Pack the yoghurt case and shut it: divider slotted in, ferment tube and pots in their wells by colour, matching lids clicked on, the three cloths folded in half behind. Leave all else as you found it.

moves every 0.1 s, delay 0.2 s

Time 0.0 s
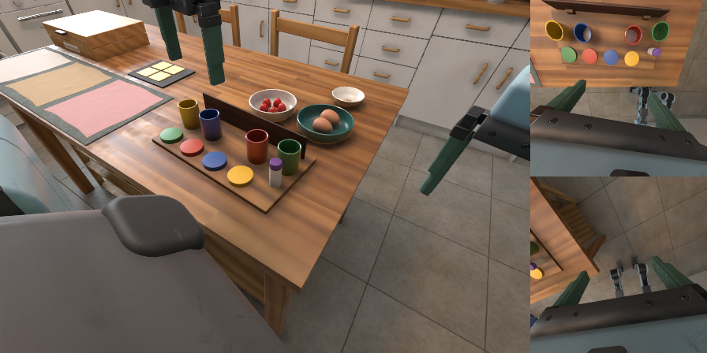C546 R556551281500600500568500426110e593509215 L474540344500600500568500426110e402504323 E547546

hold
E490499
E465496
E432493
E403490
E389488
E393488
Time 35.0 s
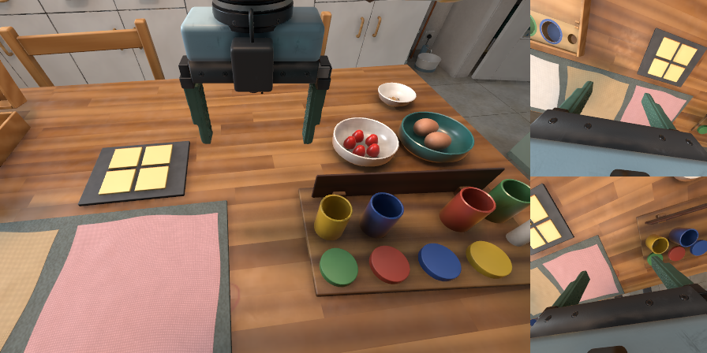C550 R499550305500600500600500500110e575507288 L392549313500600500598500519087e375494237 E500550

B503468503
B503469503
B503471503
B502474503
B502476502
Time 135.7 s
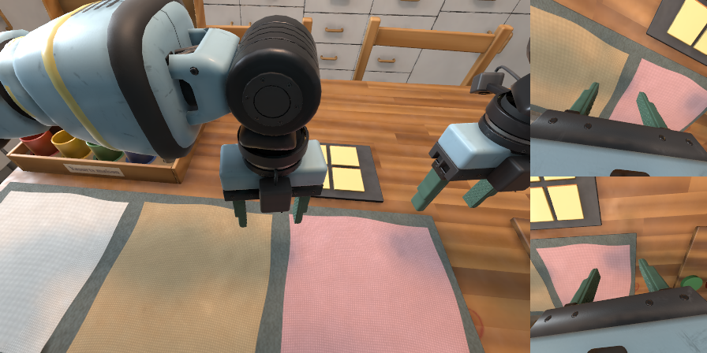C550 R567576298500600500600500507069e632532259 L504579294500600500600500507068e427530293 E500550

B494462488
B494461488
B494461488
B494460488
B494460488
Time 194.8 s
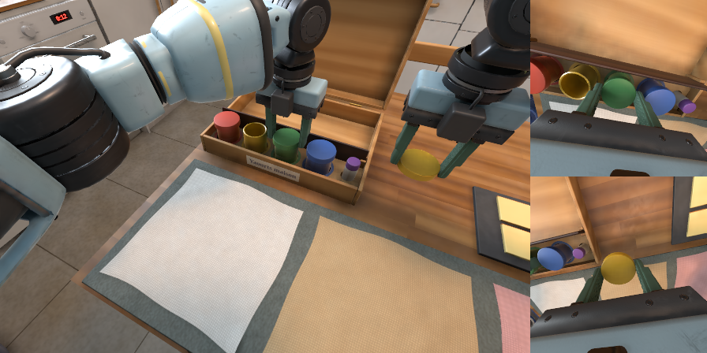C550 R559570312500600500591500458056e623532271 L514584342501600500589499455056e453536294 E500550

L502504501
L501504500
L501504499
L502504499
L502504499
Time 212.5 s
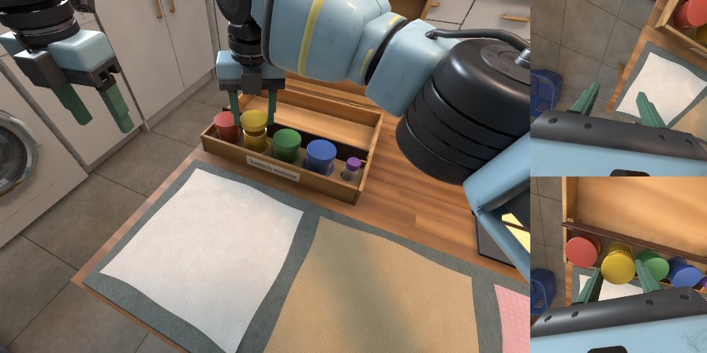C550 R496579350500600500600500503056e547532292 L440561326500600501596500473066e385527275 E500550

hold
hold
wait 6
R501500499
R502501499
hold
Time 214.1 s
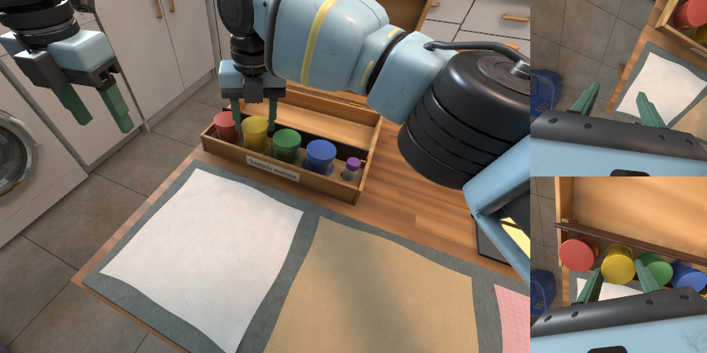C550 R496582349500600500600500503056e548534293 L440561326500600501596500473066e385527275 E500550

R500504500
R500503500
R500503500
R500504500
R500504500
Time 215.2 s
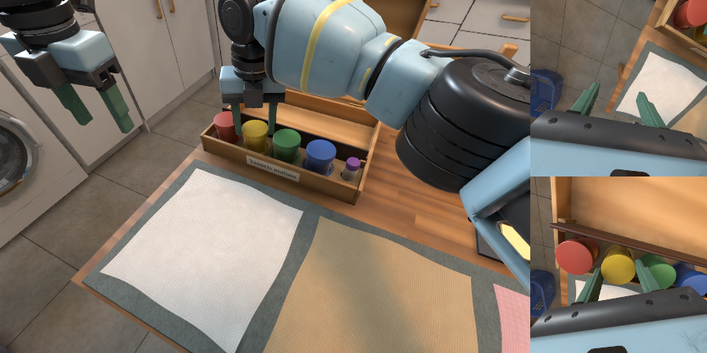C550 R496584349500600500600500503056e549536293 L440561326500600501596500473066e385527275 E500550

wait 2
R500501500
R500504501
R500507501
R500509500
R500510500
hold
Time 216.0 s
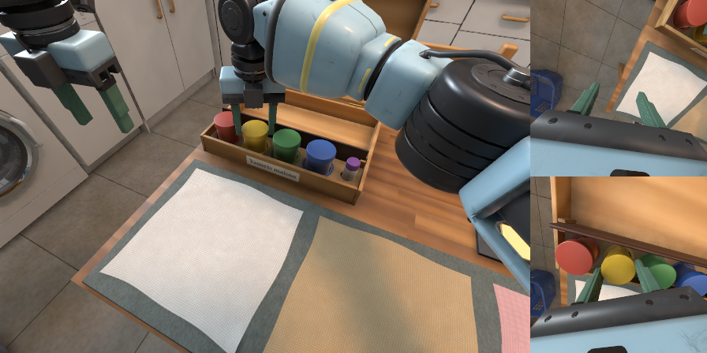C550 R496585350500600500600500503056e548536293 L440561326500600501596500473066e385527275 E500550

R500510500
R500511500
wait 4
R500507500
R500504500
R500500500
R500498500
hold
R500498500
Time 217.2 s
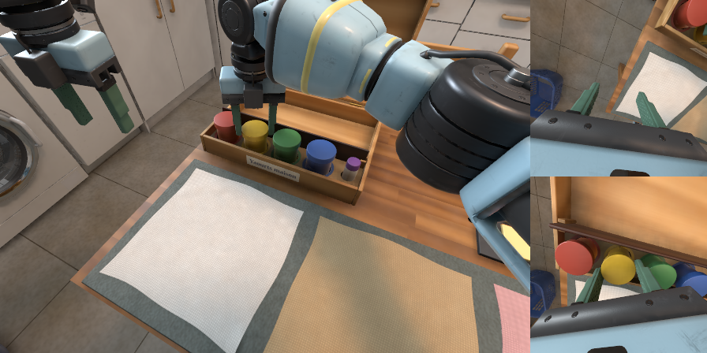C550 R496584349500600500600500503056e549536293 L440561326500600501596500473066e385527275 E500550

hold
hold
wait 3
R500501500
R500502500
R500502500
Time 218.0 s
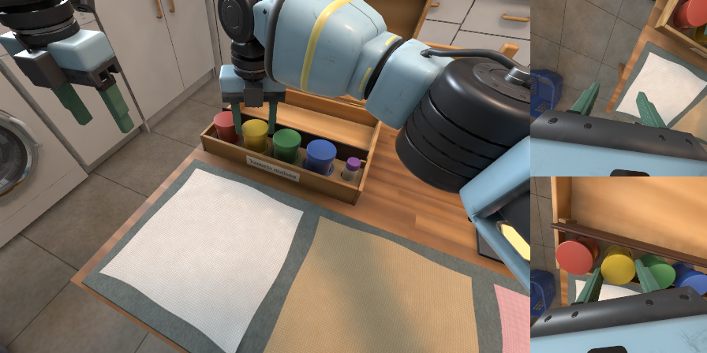C550 R496584349500600500600500503056e548536293 L440561326500600501596500473066e385527275 E500550

hold
hold
R500500500500500500510
R500500500500500500507
hold
hold
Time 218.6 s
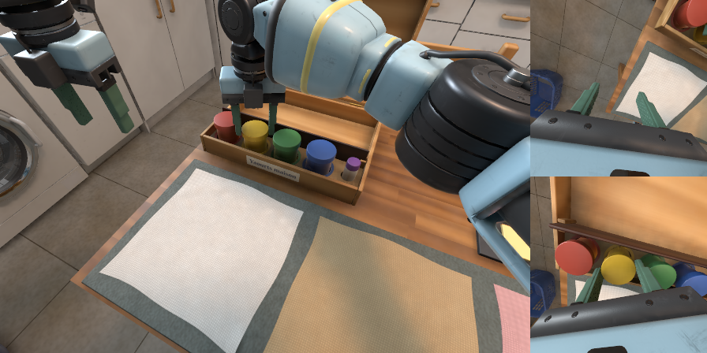C550 R496585349500600500600500503064e549536293 L440561326500600501596500473066e385527275 E500550

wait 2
R500489500 L502501499500503500500
R500477500 L504502499500507500500
R500469499500499500500 L507503498500510500500
R501468497500498500500 L508504497500512500497
R504477492500493500500 L508504497500513500500
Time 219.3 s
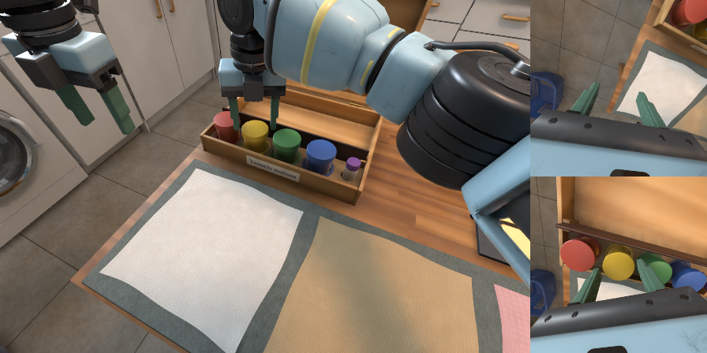C550 R496578349500600500600500503063e548532293 L441562325500600500594500467066e386528275 E500550

R506490487500487500500 L508503498500513500500
R508499485500485500500 L509503498500513500500
R507502484500485500497e524501503 L509504498500513500500
R507502483499485500497e521500502 L508504497500513500500
R507501484499484500500 L508504497500513500500
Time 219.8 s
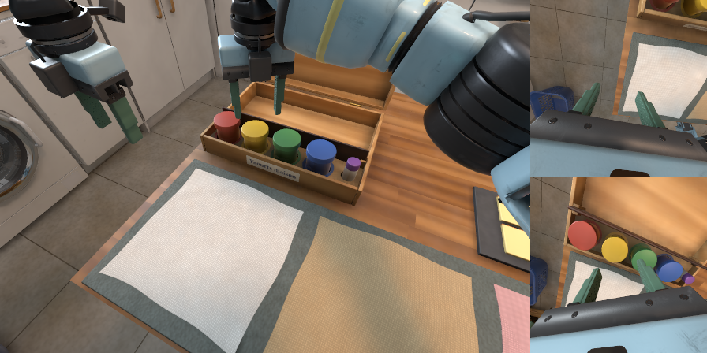C550 R499570344500600501597500523063e558530294 L446563324500600500583500445063e388529277 E500550

R507501484500484500500 L508504497500513500500
R507502483500485500500 L508504498500513500497
R507502484499485500500 L508503498500513500500
R507502484499484500500 L508504497500513500500
R507502484500484500500 L508504497500513500500
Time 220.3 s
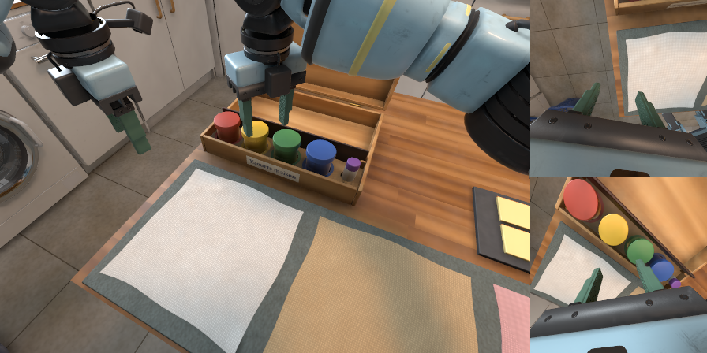C550 R503571335500600500587500550060e568532294 L450566322500600501567501426060e389530279 E500550

R508501484500485500497 L508504497500513500500e503498502
R507501483500485500497e514500499 L508504497500513500500
R507501483500485500500 L508503497500513500500
R507501484499485500500 L508503498500513500500
R507502484499485500500 L509504498500513500497
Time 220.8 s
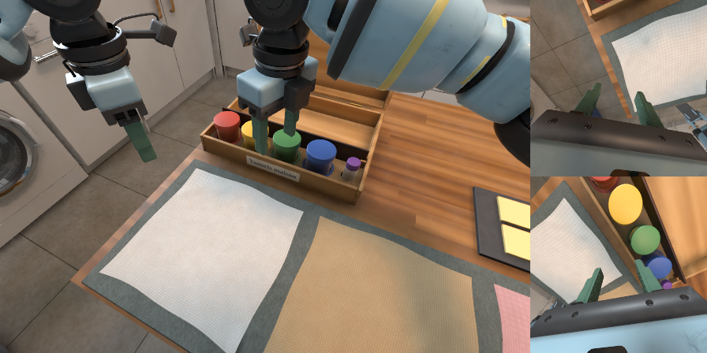C550 R507572325500600501568500573057e576532294 L455568321500600500547500411060e391530280 E500550

R507502484500484500500 L509505497500513500497
R507502484500484499500e513497497 L508504497500513500500
R507502484500485499500e512495497 L508503498500513500500
R507501483500485500500e512498497 L508504498500513500500
R507502483499485500500e512501497 L508504497500513500500
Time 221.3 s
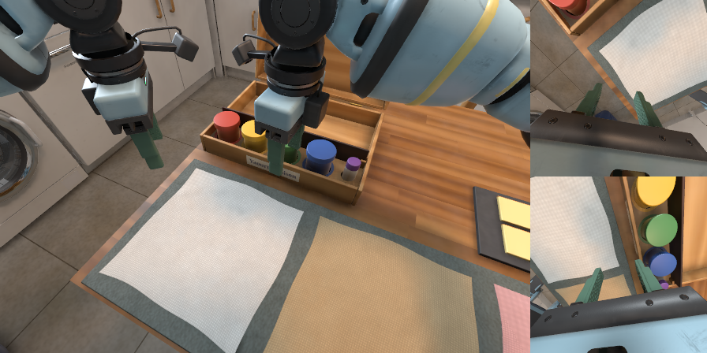C550 R510573317500600500546500589057e582533293 L459570319500600500525500403057e393532281 E500550

R507502485499485500500 L508504497500513500500
R505501488500489500500 L508504498500513500500
R503500492500493500500 L508504498500513500500
R502500496500496500500 L508504497500512500500
L507504497499512500500
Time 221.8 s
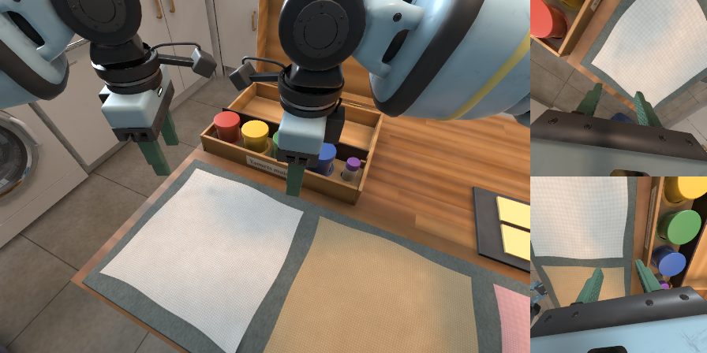C550 R514574309500600500521500598057e587533291 L464572318500600500501500400057e396533283 E500550

L506502498500510500500
L504501499500507500500
L502501499
hold
hold
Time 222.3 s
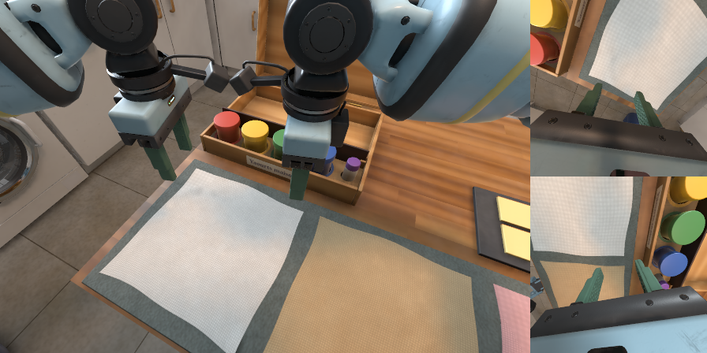C550 R514574308500600500518500598057e588534291 L467573317500600500481500402057e398534284 E500550

hold
B499503497
B496509492
R499500500 B493515487
B490521482
B488526478
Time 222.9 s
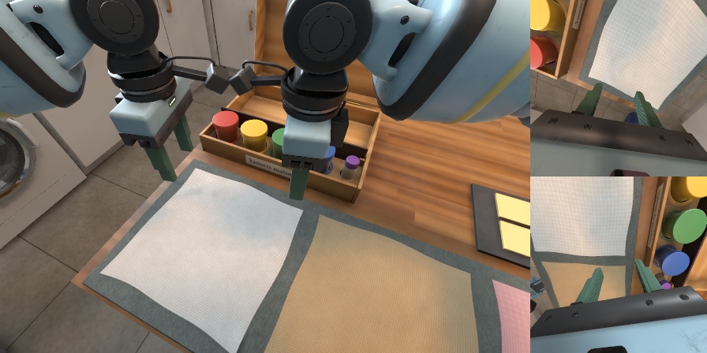C550 R514574308500600500518500598057e588534291 L467574317500600500481500402057e398534284 E500550

B487530474
B486533471
B485534470
B484535469
B484535469
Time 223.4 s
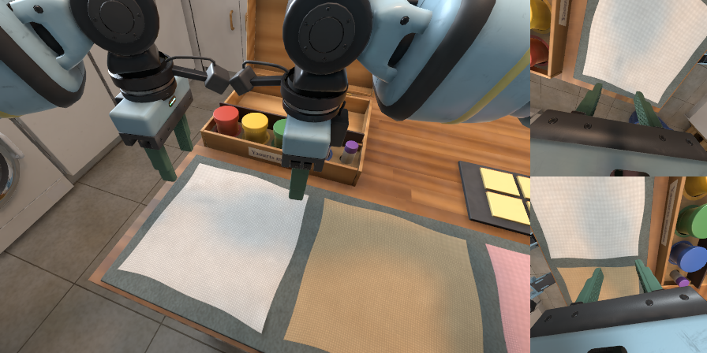C550 R514574308500600500518500598057e588534291 L467574317500600500481500402057e398534284 E500550

B485534471
B486531474
B488527476
B490522480
B492517484
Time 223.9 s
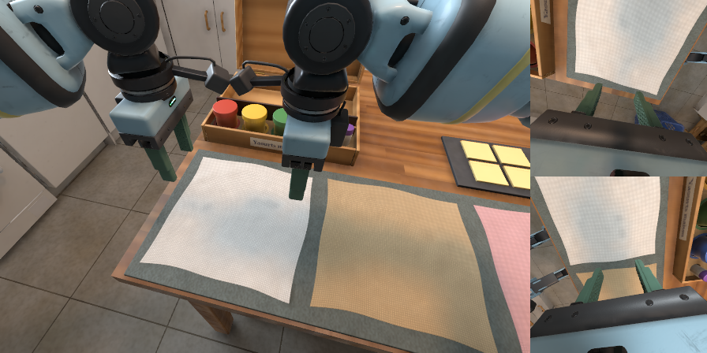C550 R514574308500600500518500598057e589534293 L467574317500600500481500402057e399534284 E500550

B495512490
B498506495
hold
hold
hold
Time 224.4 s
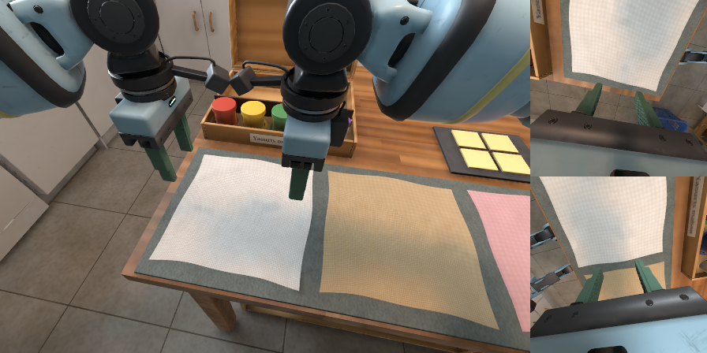C550 R514574308500600500518500598057e588534291 L467574317500600500481500402057e398534284 E500550

hold
hold
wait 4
R500501500 L500501500
R501507499 L501507500
R501515499 L502515500
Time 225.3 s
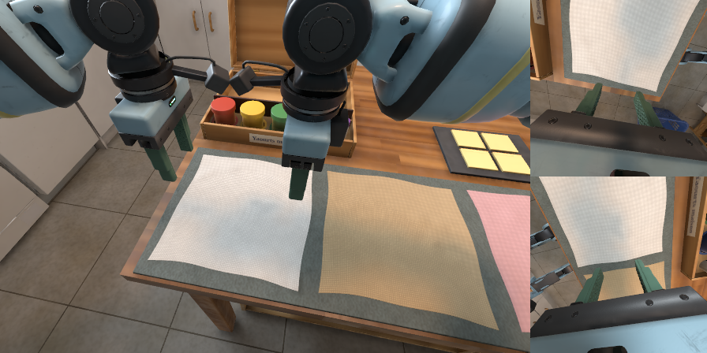C550 R514574308500600500518500598057e588534291 L467574317500600500481500402057e398534284 E500550

R501523499 L502523501
R502527498 L503527501
R502528498 L503529501
R502529498 L503529500
R501529499500501500500 L501529500
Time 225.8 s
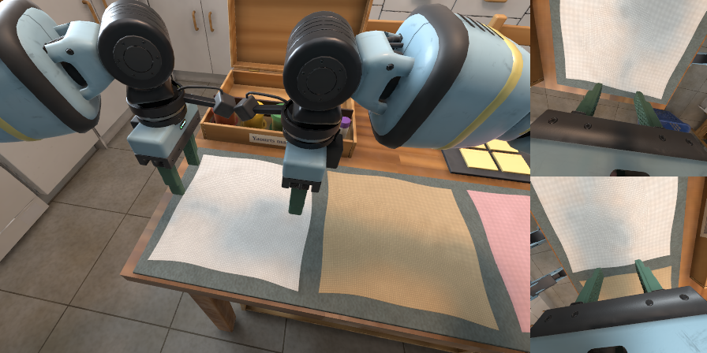C550 R515586307500600500518500598057e590541291 L469586317500600500481500402057e399541285 E500550

R500528500 L500528500e498511498
R500521500 L499521500
R500514500 L499514500
R500507500 L500507500
hold
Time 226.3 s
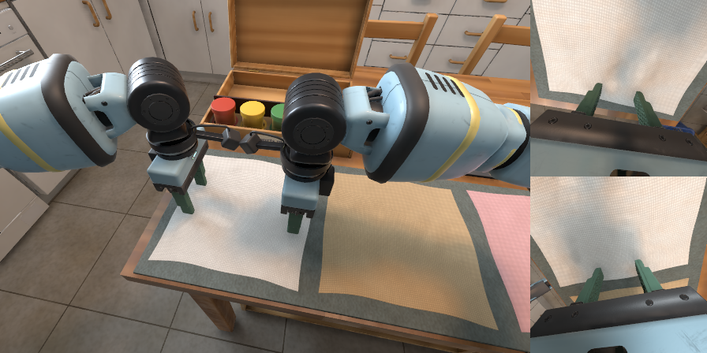C550 R515599307500600500519500598057e590548290 L469599317500600500480500402057e398547284 E500550

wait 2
R500501500 L500501500
R500503500 L500502500
R500504500 L500503500
R500503500 L500504500
R500503500500500500497 L500504500500500500497
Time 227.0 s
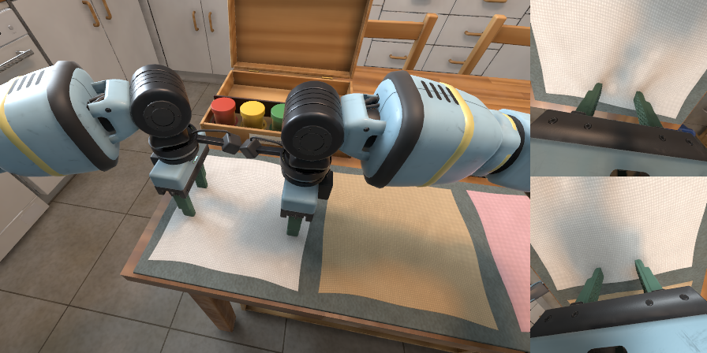C550 R515600307500600500519500598057e590549290 L469600317500600500481500402057e398548284 E500550

R500504500500500500496
hold
R500503501500500500494 L500504500499500500492
hold
R500503501500500500492 L500504500500500500492
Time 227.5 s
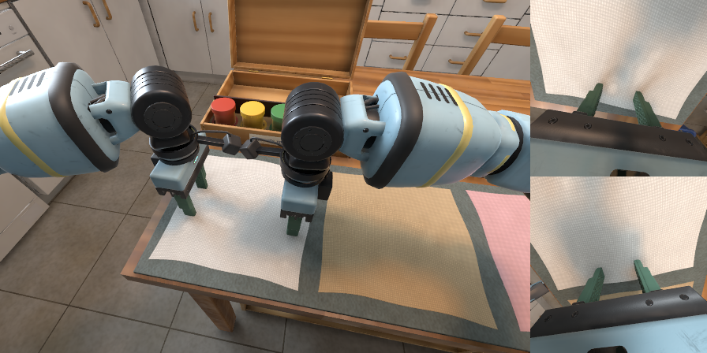C550 R515600307500600500518500598048e590549290 L469600317500600500481500402048e398548284 E500550

hold
R500503500500500500492 L500503500499500500493
hold
R501503501500500500492 L500503500500500500492
hold
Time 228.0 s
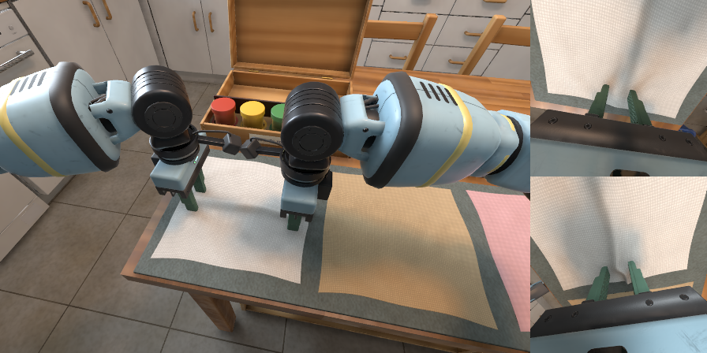C550 R515600307500600500518500598034e590549290 L469600317500600500481500402034e398548284 E500550

R501503500500500499493 L499504499499500500493
hold
R500503500500500500492 L499503500500500500492
hold
R500504501500500500495 L500504500499500500495
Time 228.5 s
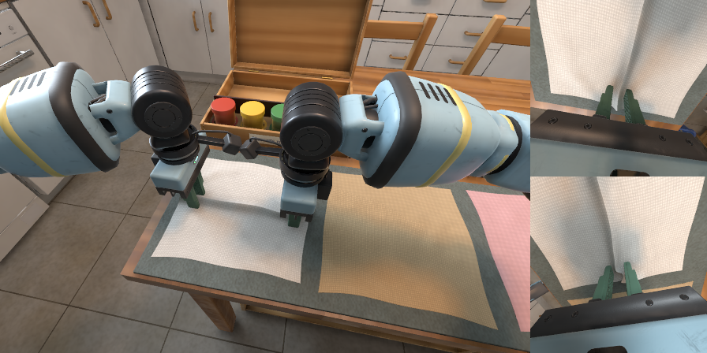C550 R515600307500600500518500598013e590549290 L469600317500600501480501402013e398548284 E500550

hold
R501503500 L499504500500500500495
hold
L499503500
hold
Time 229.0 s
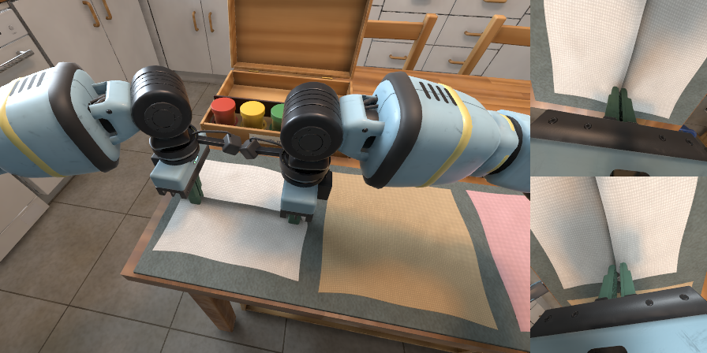C550 R515600307500600500518500598008e590549290 L469600317500600501480501402002e398548284 E500550

hold
L499504500
R501504500
hold
hold
hold
R500503500 L499503500
hold
hold
L499504500
hold
R501504500
hold
L499503500
R501503500
L499504500
hold
hold
R500504500
L499503500
hold
R501503500
L499504500
hold
hold
hold
R501504500 L499503500
hold
L499504500
hold
hold
R501503501
hold
L499503500
R500504500
hold
R501503500 L499504500
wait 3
R500504500
L499503500
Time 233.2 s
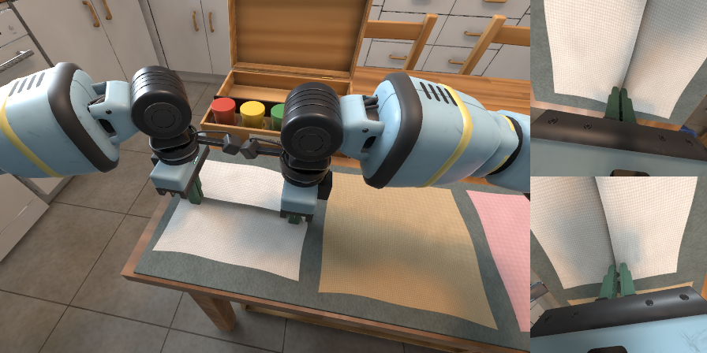C550 R515600307500600500518500598007e590549290 L469600317500600501480501402002e398548284 E500550

hold
L499504500
R501503500
hold
hold
L499503500
R500504500
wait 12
R501504500500500500497
hold
hold
R501504500
hold
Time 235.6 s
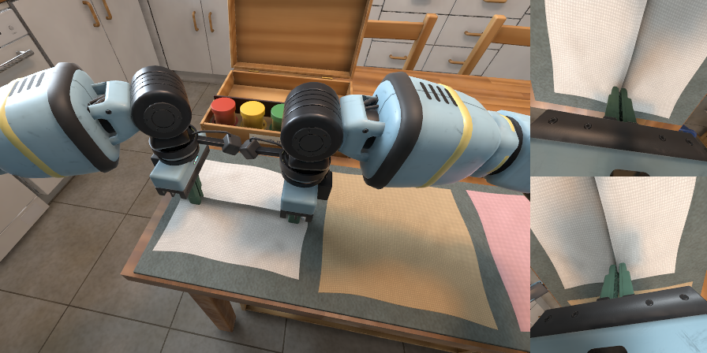C550 R515600307500600501518500598004e590549290 L469600317500600501480501402002e398548284 E500550

R501504500499500500490
hold
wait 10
R501501500 L499500500
R501498500 L499497500
R501494499 L500493500
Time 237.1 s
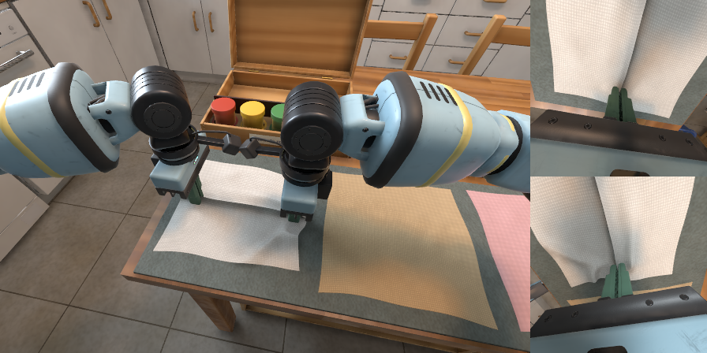C550 R515600307500600500518500598002e590549290 L469600317500600501480501402002e398548284 E500550

R501491499 L500489500
R500487500 L500486500
R500484500 L500484501
R500482500 L500482501
R500481500 L500481500
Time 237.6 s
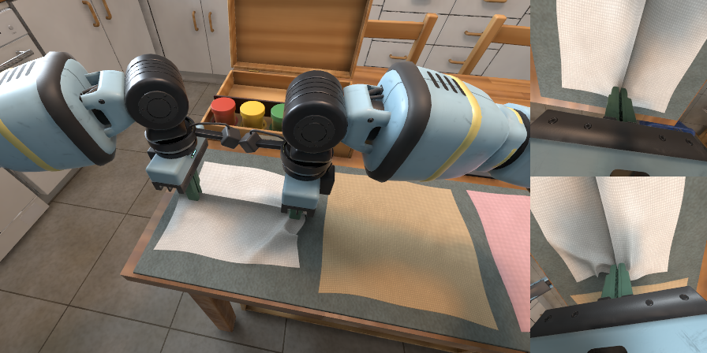C550 R515596307500600500518500598002e590547290 L469596317500600500480500402002e398546284 E500550

R501479500 L500479500
R501477500 L500478500
R500477500 L500477500
R500478500 L499477500
R500478500e497484501 L499477500
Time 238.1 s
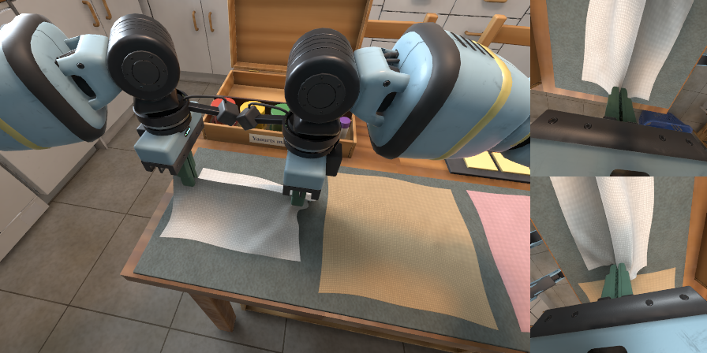C550 R515585307500600500518500598002e590542291 L469585317500600501480501402002e399541285 E500550

R500478500e499478500 L500478500e503486501
R500477500e500474498 L500478500e500480499
R500477500e499478498 L500477500e501474498
R501478499e499485498 L500477500e502479499
R500478500e498482498 L500477501e502485499
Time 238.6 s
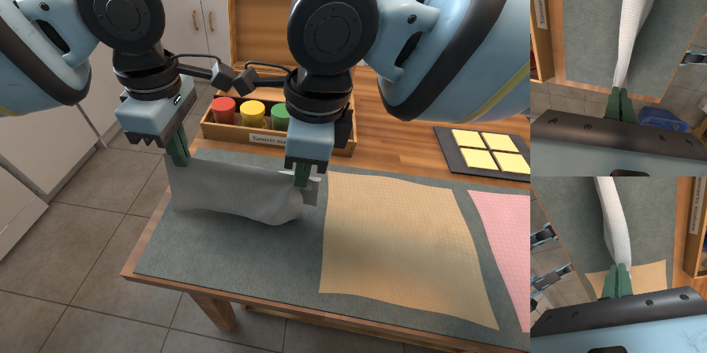C550 R515572307500600500518500598002e589531290 L469572317500600500480500402002e400533285 E500550

R500478500e498476496 L500479500e502484499
R500479500e498480496 L500479500e502479497
R500481500e498486497 L500481500e502481497
R500485500 L500485500
R500487500 L500487501
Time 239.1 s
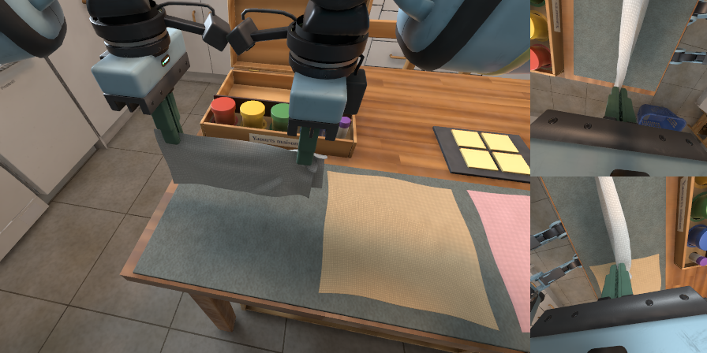C550 R515559307500600500518500598002e588520289 L469559317500600500480500402002e401521284 E500550

R500490500e499489497 L500490500e501490498
R500495500 L500495500e500493498
Le500497499
hold
L500500500
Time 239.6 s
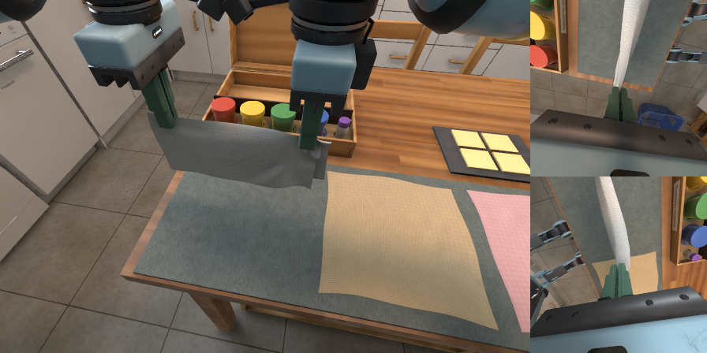C550 R515554307500600500518500598002e588516288 L469554317499600500480500402002e402517283 E500550

hold
hold
hold
hold
hold
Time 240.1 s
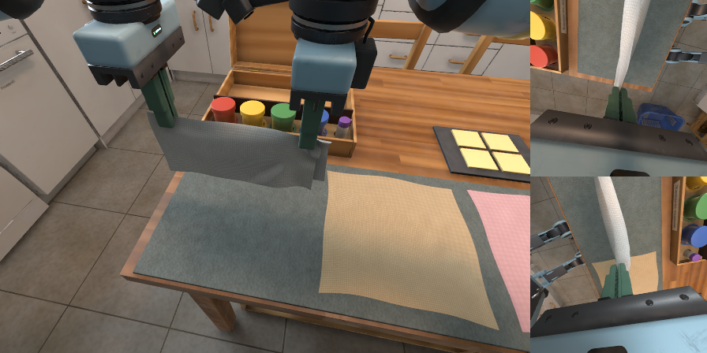C550 R515554307500600500518500598002e588516288 L469553317499600500480500402002e402517283 E500550

hold
hold
hold
hold
hold
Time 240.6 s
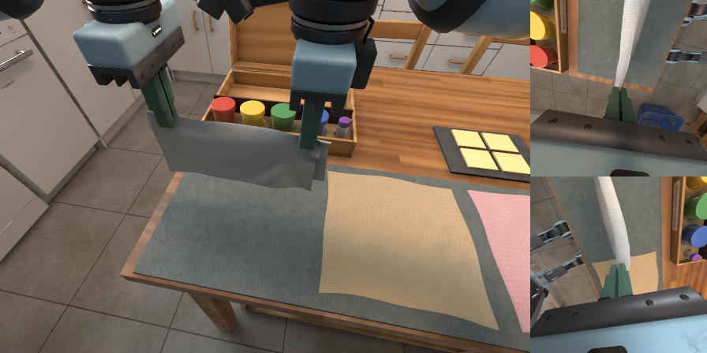C550 R515554307500600500518500598002e588516288 L469553317500600500480500402002e402517283 E500550

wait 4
R500499508502500499500 L499499508501500499500
R499498517504500499500 L498498517503500499500
R497497525506501499500 L497498525506500499500
R497497530507501498500 L496497530507500499500
R497496531507500498500 L496497532507501499500
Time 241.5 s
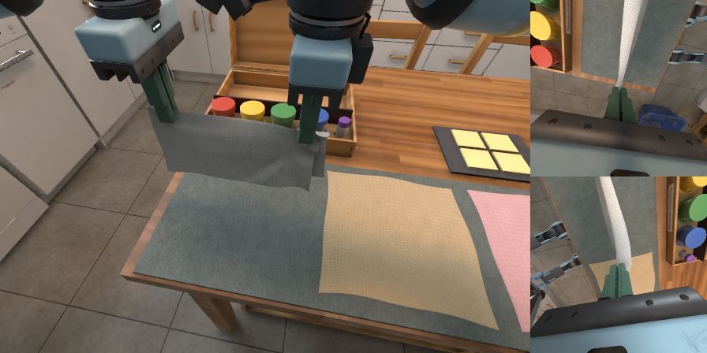C550 R514553312501600503518497598002e585515288 L468553322501600503481503402002e402517284 E500550

R497496532507500499500e489494501 L496497532508501499500e504498501
R497496532508501499500 L496496532508500498500e504496501
R497496532508501498500 L496495532508500498500
R497496532508500498500 L496497532508500499500
R497496533508500499500 L496497532508500499500
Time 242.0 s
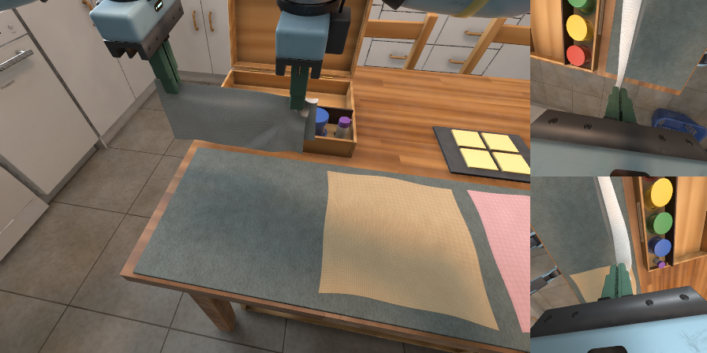C550 R513551329504599516519483597002e578513289 L467551339504599516480517403002e405517285 E500550

R497496533508501499500 L496496532508500499500
R498496532508501498500 L496496532508500499500
R497496532508500498500 L496496532508500499500
R497495532508500498500e483497500 L496496532507500499500
R498496533508501499500e483497500 L496496532507500499500
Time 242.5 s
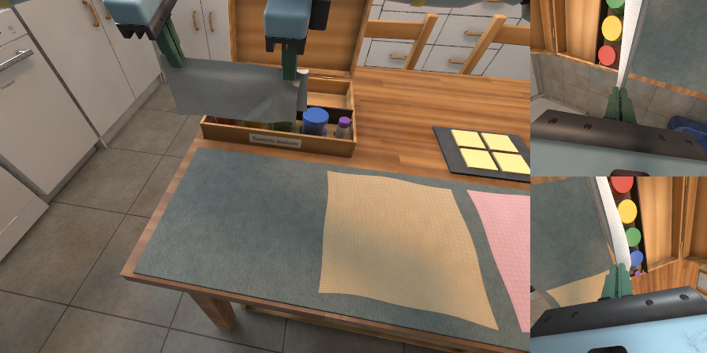C550 R511549347507595530519470593002e570513290 L465549357506595529480530407002e410518287 E500550

R498495531507501499500 L496496531508500499500
R498497524506500499500 L497497524507500499500
R499498516504500499500 L497498516504500499500
R500499508 L498498508
L499499502501500500500
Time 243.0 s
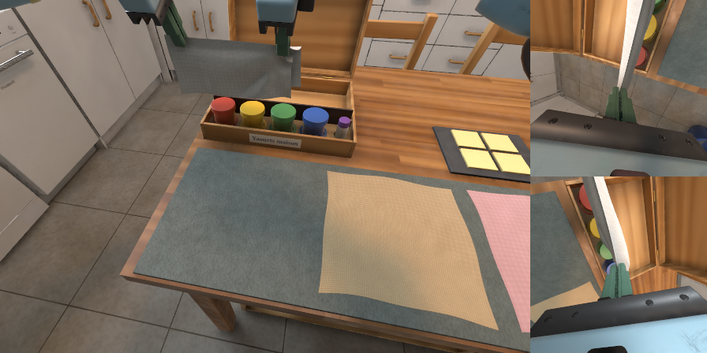C550 R509547361508591540519459589002e563513290 L464548371509591539480540411002e415519289 E500550

hold
hold
hold
B502497500
B506492501
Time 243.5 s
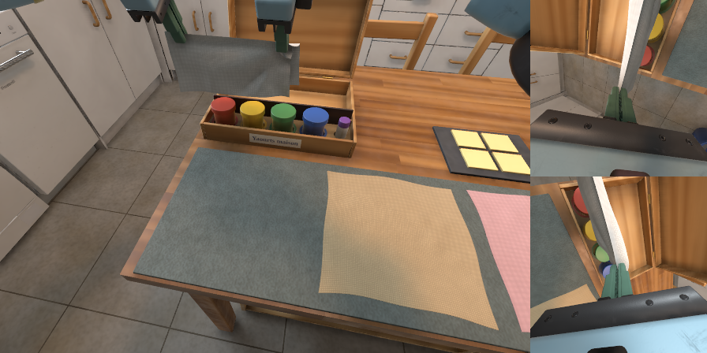C550 R509547363509591541519458589002e561513290 L463547373509591541480542412002e415519289 E500550

B512485502
B517479502
B520474503
B523470503
B525467503
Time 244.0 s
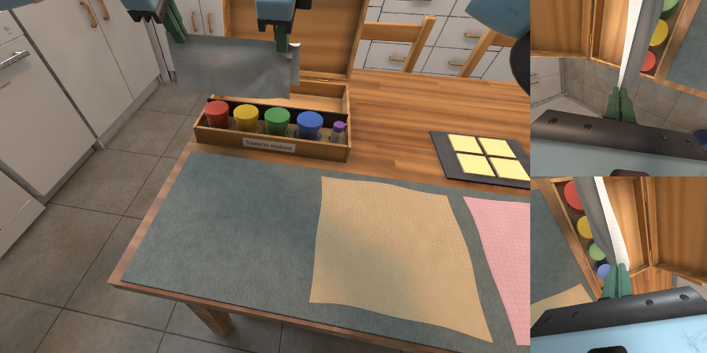C550 R509547363509591541519458589002e563513292 L463547373510591541480542412002e417519290 E500550

B527466503
B527466504
B525468504
B522471503
B519476502
